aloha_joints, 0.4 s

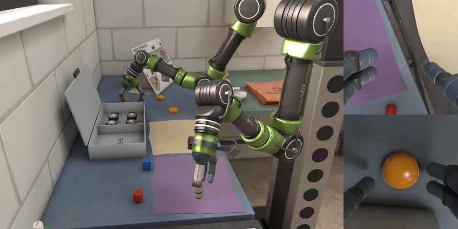R joints 25 20 92 23 -79 146, 600 -417 39, -1 0 -100, -98 -20 1, 57, tips 0 -38 146, 12 36 147, -12 36 147. L joints 23 -4 138 -26 -100 -151, 376 397 119, 0 0 -100, 43 90 0, 52, tips 0 35 146, 12 -34 146, -12 -34 146. Torso joints 568. Base. Camera 502 1003 594, -7 -91 -41, -100 8 -1
[0.403, -0.068, 2.403, -0.445, -1.748, -2.635, 0.41, 0.000, 0.035, 0.146, 0.012, -0.034, 0.146, -0.012, -0.034, 0.146, 0.438, 0.354, 1.599, 0.402, -1.380, 2.543, 0.45, 0.000, -0.038, 0.146, 0.012, 0.036, 0.147, -0.012, 0.036, 0.147, 0.568, 0.000, 0.000, 0.000]

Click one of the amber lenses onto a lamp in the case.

[0.404, -0.068, 2.403, -0.445, -1.748, -2.635, 0.42, 0.000, 0.035, 0.146, 0.012, -0.034, 0.146, -0.012, -0.034, 0.146, 0.439, 0.338, 1.561, 0.410, -1.325, 2.518, 0.46, 0.000, -0.038, 0.146, 0.012, 0.037, 0.147, -0.012, 0.036, 0.147, 0.568, 0.000, 0.000, 0.000]
